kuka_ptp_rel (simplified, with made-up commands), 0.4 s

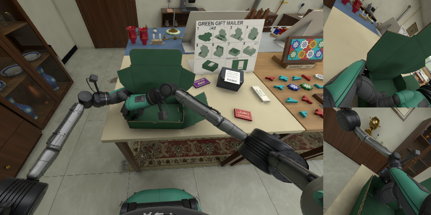R joints 48 20 -54 92 79 -57 -44, 447 111 839, 1 32 -95, 2 95 32, 4, tips 15 41 122, 20 60 125, 4 60 124, -12 60 121, -26 64 109. L joints 27 27 -18 85 93 -58 23, 541 77 864, -24 -94 -25, -96 18 23, 59, tips 17 -10 125, 21 -84 126, 4 -85 125, -13 -85 122, -27 -87 109. Torso joints 235. Base. Head -3 43. Camera 138 -4 1281, 63 -4 -77, -5 -100 1

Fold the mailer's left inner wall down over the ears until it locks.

R: PTP_REL {A1 -0.16, A2 -0.13, A3 -0.07, A4 -0.47, A5 0.07, A6 0.18, A7 -0.49}
R: GRIP(0.0)
R: SET_thumb({thumb_x -0.5, thumb_y -10.4, thumb_z 7.0})
R: SET_index({index_x -0.2, index_y 5.1, index_z 3.4})
R: SET_middle({middle_x -0.2, middle_y 2.7, middle_z 1.5})
R: SET_ring({ring_x 0.8, ring_y 0.8, ring_z 0.9})
L: PTP_REL {A1 -4.17, A2 -2.72, A3 3.53, A4 0.53, A5 3.14, A6 2.99, A7 -15.33}
L: GRIP(62.1)
L: SET_thumb({thumb_x -2.7, thumb_y 0.9, thumb_z -0.4})
